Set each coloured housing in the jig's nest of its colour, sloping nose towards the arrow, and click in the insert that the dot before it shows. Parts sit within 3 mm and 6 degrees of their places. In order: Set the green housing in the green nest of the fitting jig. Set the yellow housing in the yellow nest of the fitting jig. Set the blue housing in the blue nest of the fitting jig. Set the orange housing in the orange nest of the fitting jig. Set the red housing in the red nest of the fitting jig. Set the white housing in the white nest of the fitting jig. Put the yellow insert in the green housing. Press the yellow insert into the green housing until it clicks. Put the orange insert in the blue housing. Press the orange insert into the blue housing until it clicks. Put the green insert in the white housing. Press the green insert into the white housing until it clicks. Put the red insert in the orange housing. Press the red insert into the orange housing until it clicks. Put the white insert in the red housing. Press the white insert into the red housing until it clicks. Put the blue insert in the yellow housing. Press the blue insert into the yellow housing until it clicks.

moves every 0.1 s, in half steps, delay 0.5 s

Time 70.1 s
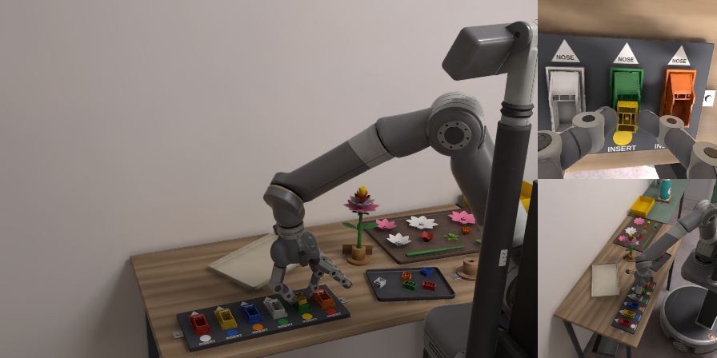C521 R521698566513599511593484534017t500478676i530613666m500519678r470614666e591580526

R500502500
hold
hold
hold
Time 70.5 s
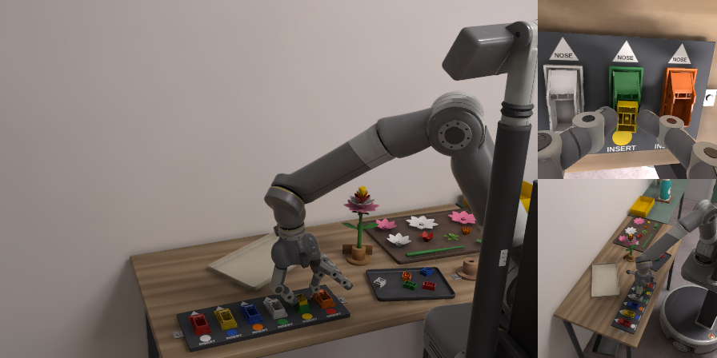C521 R521699566513599511593484534017t500478676i530613666m500519678r470614666e591580526

hold
hold
hold
R502502499
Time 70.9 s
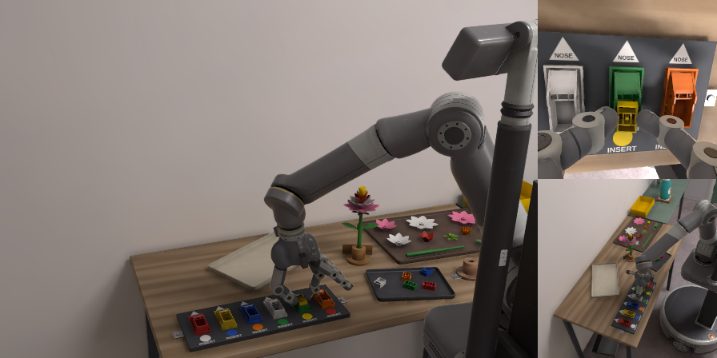C521 R521699566513599511593484534017t500479675i530613666m500519678r470614666e591580526

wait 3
Rt500501500m500498500
R500502500t500499500m500499500
Rt500498500m500502500
R500500500t500497500m500503500
R500498500t500495500m500504499
R501494502t500491500i500503498m500508500r500503498
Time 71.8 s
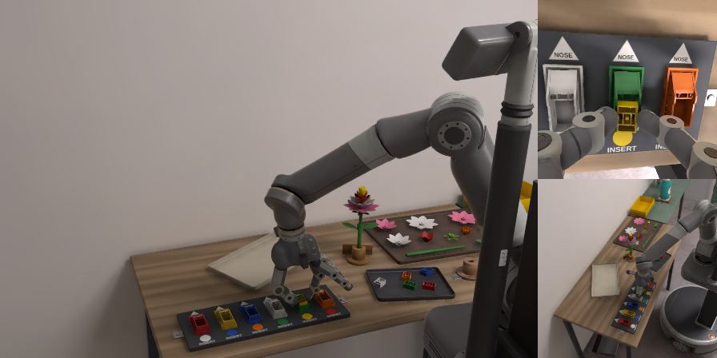C521 R521699565513599511593484534017t500479675i530613666m500519678r470614666e591580526

R507486503t500490500i500507494m500510500r500507495
R515478507496500498500i500509493r500508493
R526480513495500496500i500508493r500506494
R534486517494500495500i500506495r500505496
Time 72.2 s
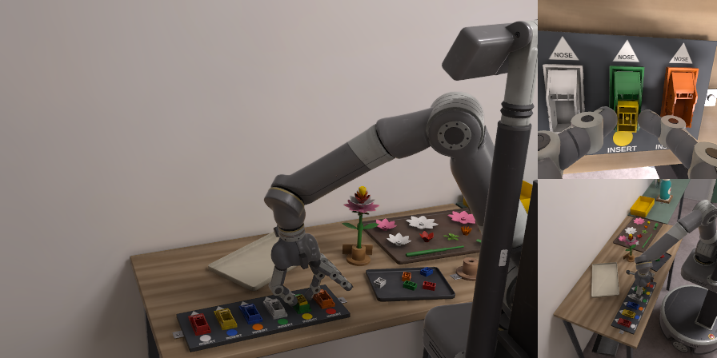C521 R521699565513599511593484534021t500477675i530613666m500521678r470614666e591580526

R531496512494500495500
R519504509r500508493
R508514504r500505496
R503518500
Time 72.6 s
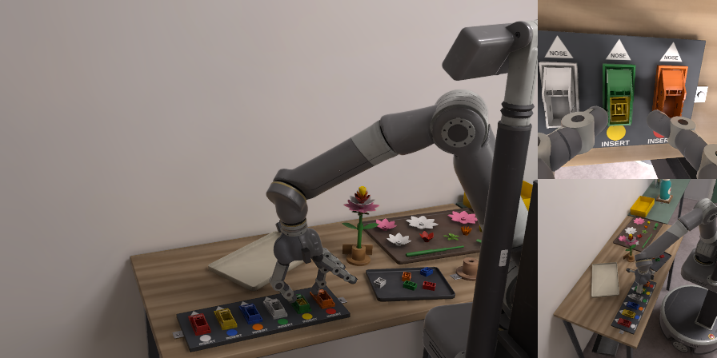C521 R524696567514599510593484534039t500468675i530620661m500531678r470619662e593579526

R500520500
R500522500
R503526500t500498501
R504528502t500496502
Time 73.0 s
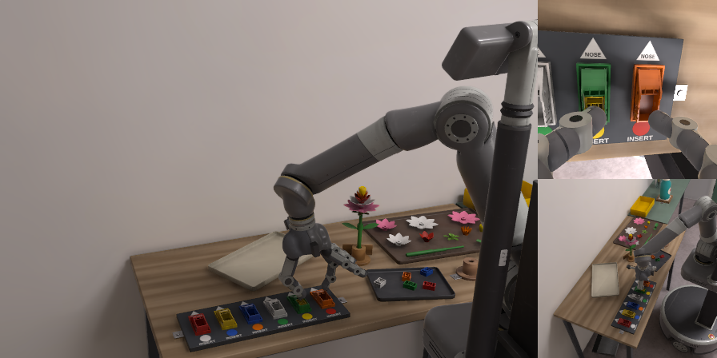C521 R529695569516598506592483535042t500467675i530624657m500532678r470623658e595578528

R506528501501500494500t500494503
Rt500492504
Rt500491505
Rt500489505
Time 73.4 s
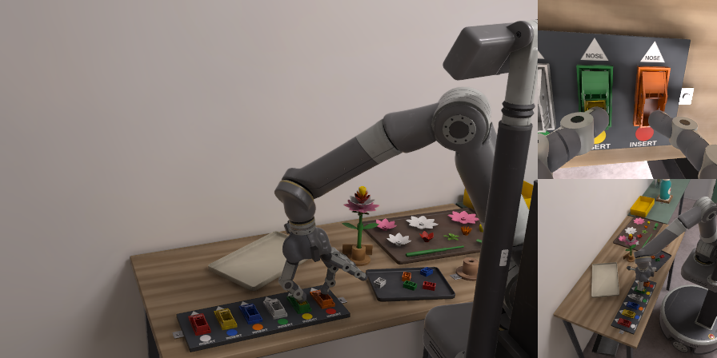C521 R529698569515599506592484535038t500470674i530624657m500532678r470625657e594578528

R507522503t500495504m500496500
R507508503t500499503m500495500
R507490503t500501502m500495500
R506464501t500503501m500495500
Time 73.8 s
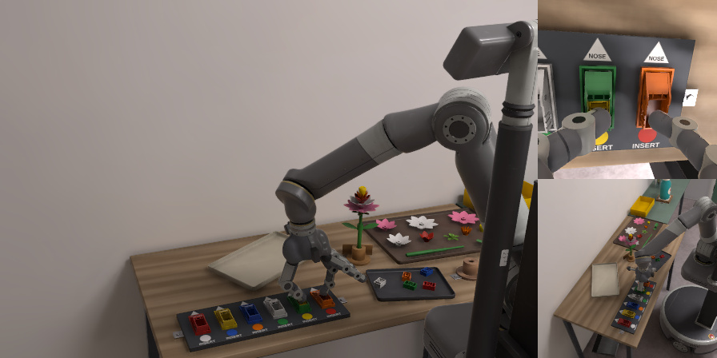C521 R528699569514599506592485535036t500472673i530624657m500532678r470625657e594578529

R505440504502504496500t500502499m500496499r500499501
R520442510500514500500t500507498i500495504m500489497r500495504
R538460522498528501500t500502499i500501500m500497499r500499501
R565478537500548503500t500505499i500496503m500494498r500496503
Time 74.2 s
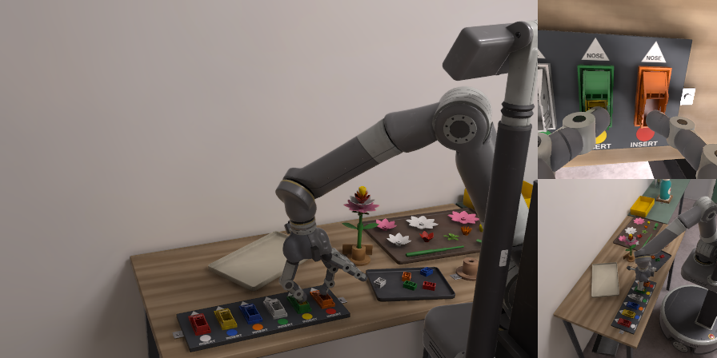C521 R529698569515599506592484535035t500470675i530624657m500528678r470625657e595578529

R588494548499562506500t500498501i500503498m500505502r500503498
R603500555500564507500
R611500559501558509500
R613500559501540509500
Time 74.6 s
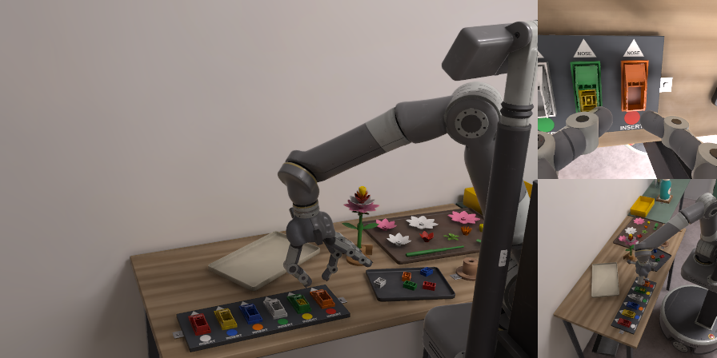C521 R532687571516599505595483528023t500474675i530622659m500521677r470622659e600576529

R613502559502524506500
R612514558503510505500
R609528557505502507500
R599544552505500507500
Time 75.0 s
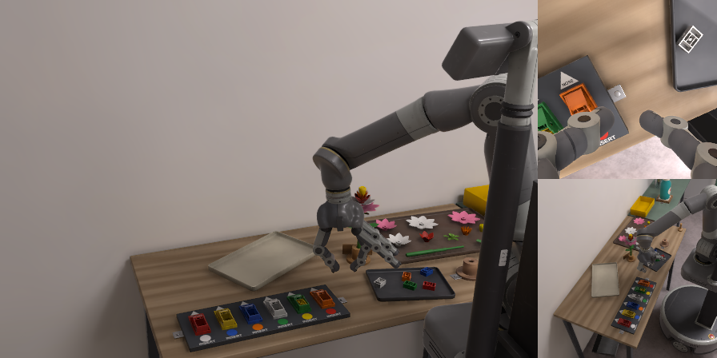C521 R552685582511599498598489483025t500474675i530625657m500523678r470624658e614571532

R584554546503500505500
R559550531
R536536519503498500500
R514518510
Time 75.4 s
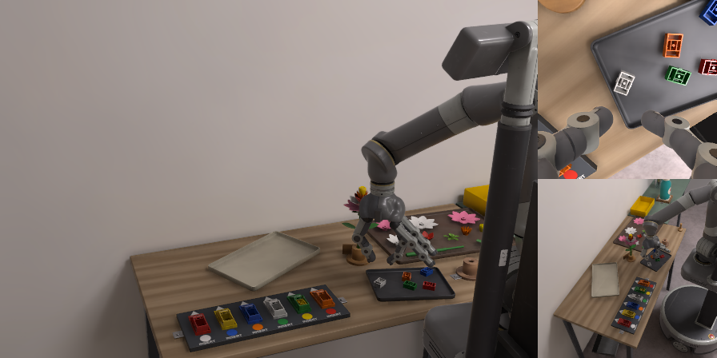C521 R577688595504600498594496467027t500474675i530625657m500524678r470624657e631569534

R504506502
hold
R500500500500500500500
hold
